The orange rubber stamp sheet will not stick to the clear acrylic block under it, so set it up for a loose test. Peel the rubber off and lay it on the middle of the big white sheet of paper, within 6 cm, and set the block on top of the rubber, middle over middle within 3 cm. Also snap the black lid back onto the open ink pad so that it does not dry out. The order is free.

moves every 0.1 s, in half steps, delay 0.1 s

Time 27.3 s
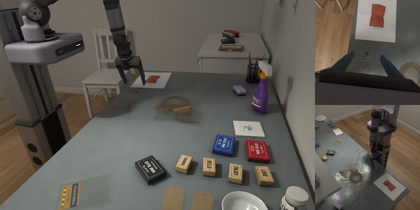C527 R462613554511593536595500470087e435473520

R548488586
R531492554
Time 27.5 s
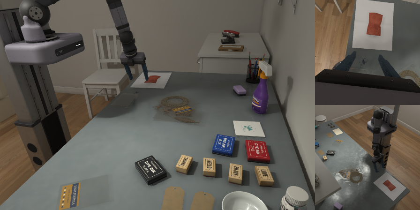C527 R466612562511593536595500470087e435473522

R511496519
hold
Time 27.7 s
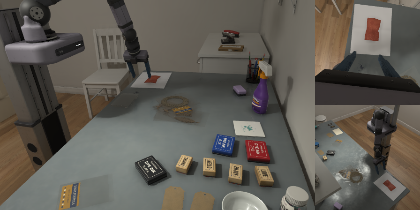C527 R468611566511593535595500470087e434475525

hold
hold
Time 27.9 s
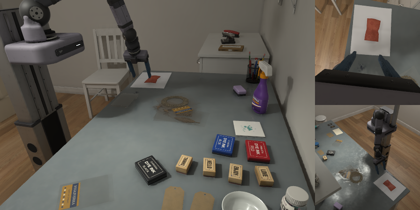C527 R468611567511593536595500470087e434475525

R487504475500500500511
R471506450500500500526
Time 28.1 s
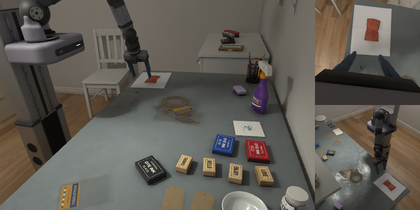C527 R468611566511593536595500470090e434475525

R461506432
R456508421500500500514
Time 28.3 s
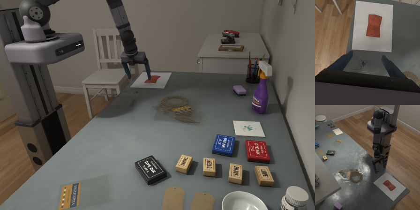C527 R464612560511593536595500470113e434474523

R451510417
R451510417
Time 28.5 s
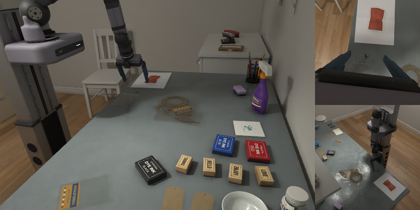C527 R459612551511593536595500470128e435472519

R452510418
R454512422
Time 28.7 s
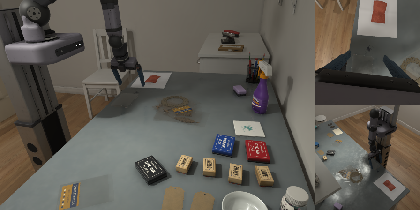C527 R454613542511593536595500470128e437471514

R461518434
R472522451
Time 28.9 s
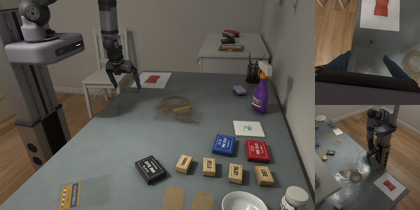C527 R449615533511592536595500470128e439472509

R483516472
R492510488
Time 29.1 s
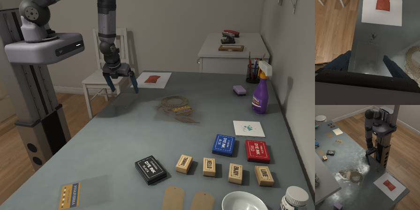C527 R446617529511592536595500470128e442474504

hold
R500500500
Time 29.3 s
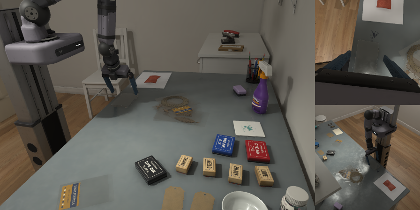C527 R446618528511593536595500470128e442475503

hold
hold
R500518500
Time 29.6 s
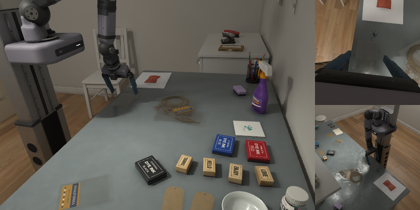C527 R446618528511593536595500470128e442475503

R500536500
R500538500
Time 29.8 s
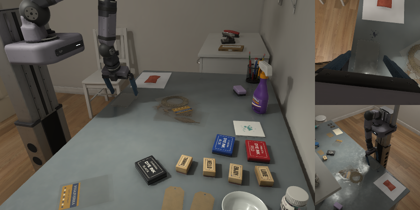C527 R445620528511593536595500470128e443477503

R502534499
R500528500
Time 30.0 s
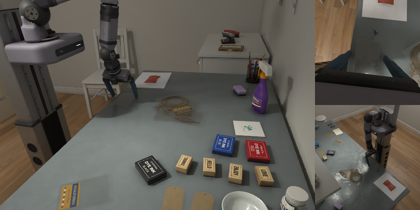C527 R446624528511593536595501470128e445481504

R500520500
R500510500
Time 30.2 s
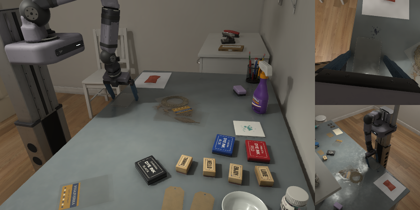C527 R446627528511593536595500470128e446485504

hold
hold
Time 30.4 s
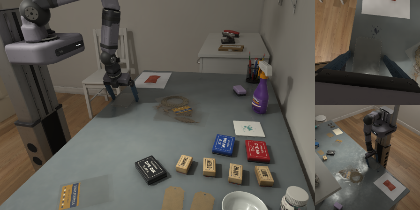C527 R446628528511593536595500470128e447486504

R500500500500500500460
hold
hold
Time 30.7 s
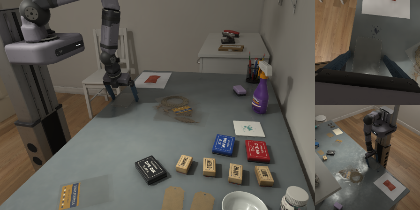C527 R446628528511593536595500470123e447486504

hold
hold
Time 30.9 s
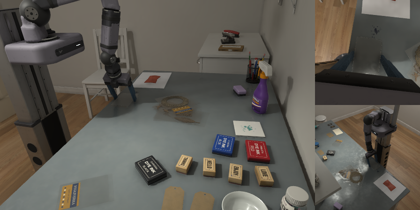C527 R446628528511593536595500470102e447486504

hold
R505476506
R510452517
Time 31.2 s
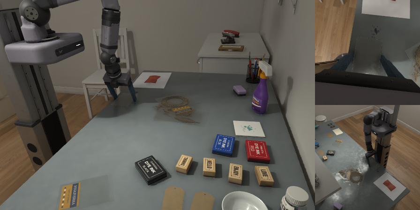C527 R446628528511593536595501470102e447486504

R525448541
R540456563
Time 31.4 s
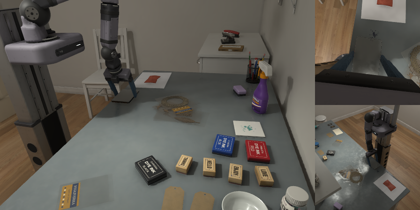C527 R447622531511593536595500470102e445481505

R550464581
R553470588
